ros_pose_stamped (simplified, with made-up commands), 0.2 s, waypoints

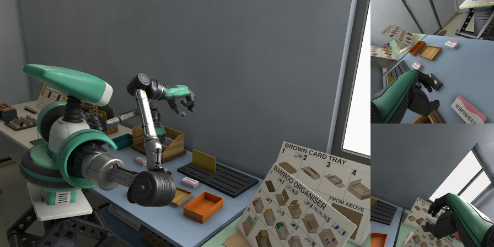R 399 -268 1255, 50 0 -87, 87 1 50, 18, tips 15 30 124, 24 63 125, 7 63 125, -10 41 66, -21 39 59. L 537 291 875, -12 6 -99, 9 99 5, 26, tips 14 -27 125, 24 -67 126, 6 -68 125, -10 -40 66, -22 -39 59. Base. Camera -197 -1226 1605, 50 80 -33, 85 -52 1
right_pose: {position: {x: 0.3993, y: -0.2676, z: 1.2547}, orientation: {x: 0.681, y: 0.685, z: 0.182, w: 0.184}}
right_gripper: {position: 0.0182}
right_thumb: {thumb_x: 0.0150, thumb_y: 0.0302, thumb_z: 0.1243}
right_index: {index_x: 0.0235, index_y: 0.0635, index_z: 0.1250}
right_middle: {middle_x: 0.0067, middle_y: 0.0633, middle_z: 0.1254}
right_ring: {ring_x: -0.0098, ring_y: 0.0405, ring_z: 0.0657}
right_little: {little_x: -0.0214, little_y: 0.0387, little_z: 0.0593}
left_pose: {position: {x: 0.5375, y: 0.2912, z: 0.8751}, orientation: {x: -0.043, y: -0.997, z: -0.026, w: 0.061}}
left_gripper: {position: 0.0258}
left_thumb: {thumb_x: 0.0144, thumb_y: -0.0267, thumb_z: 0.1245}
left_index: {index_x: 0.0241, index_y: -0.0674, index_z: 0.1259}
left_middle: {middle_x: 0.0061, middle_y: -0.0676, middle_z: 0.1252}
left_ring: {ring_x: -0.0100, ring_y: -0.0405, ring_z: 0.0658}
left_little: {little_x: -0.0216, little_y: -0.0388, little_z: 0.0594}
base: {forward: 0.0000, left: 0.0000, turn_left: 0.000}

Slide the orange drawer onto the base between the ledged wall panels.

right_pose: {position: {x: 0.3993, y: -0.2678, z: 1.2549}, orientation: {x: 0.681, y: 0.685, z: 0.182, w: 0.184}}
right_gripper: {position: 0.0184}
right_thumb: {thumb_x: 0.0153, thumb_y: 0.0309, thumb_z: 0.1244}
right_middle: {middle_x: 0.0067, middle_y: 0.0627, middle_z: 0.1254}
right_ring: {ring_x: -0.0098, ring_y: 0.0406, ring_z: 0.0655}
right_little: {little_x: -0.0212, little_y: 0.0386, little_z: 0.0593}
left_pose: {position: {x: 0.5313, y: 0.2857, z: 0.8764}, orientation: {x: -0.147, y: -0.988, z: 0.053, w: 0.005}}
left_gripper: {position: 0.0255}
left_thumb: {thumb_x: 0.0145, thumb_y: -0.0267, thumb_z: 0.1245}
left_ring: {ring_x: -0.0101, ring_y: -0.0405, ring_z: 0.0658}
left_little: {little_x: -0.0212, little_y: -0.0392, little_z: 0.0592}
